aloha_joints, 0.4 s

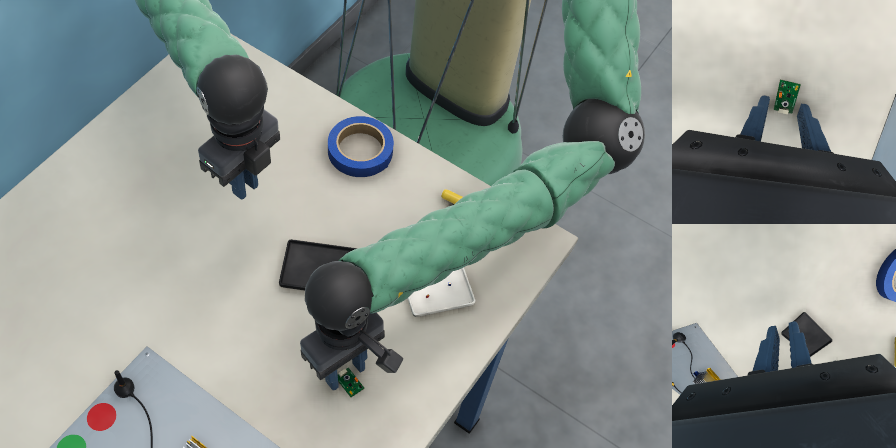R joints 66 3 -71 79 -118 100 -21, 790 220 165, 0 0 -100, -100 0 0, 14. L joints 37 37 -28 78 41 -99 91, 863 481 18, 2 8 -100, 98 -21 0, 38. Torso joints 764. Camera 1280 828 1261, -41 -36 -84, -67 75 0
[0.643, 0.651, -0.490, 1.364, 0.713, -1.729, 1.590, 0.34, 1.151, 0.050, -1.241, 1.374, -2.064, 1.754, -0.365, 0.13, 0.764]

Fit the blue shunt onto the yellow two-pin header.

[0.641, 0.649, -0.491, 1.358, 0.709, -1.721, 1.588, 0.34, 1.151, 0.050, -1.241, 1.374, -2.063, 1.754, -0.365, 0.13, 0.764]
